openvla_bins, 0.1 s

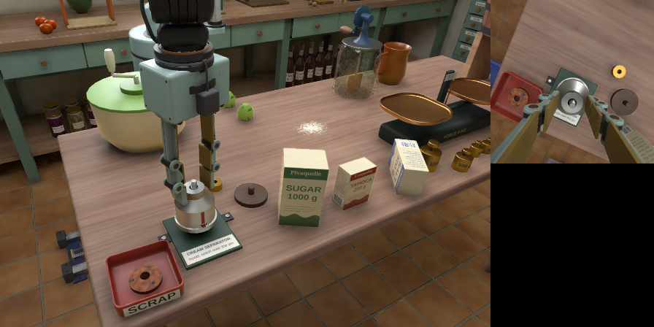R -99 37 701, -3 82 58, 69 -40 60, 55. Camera 555, 2 -82 -57

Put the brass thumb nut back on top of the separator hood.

128 121 124 128 127 127 80
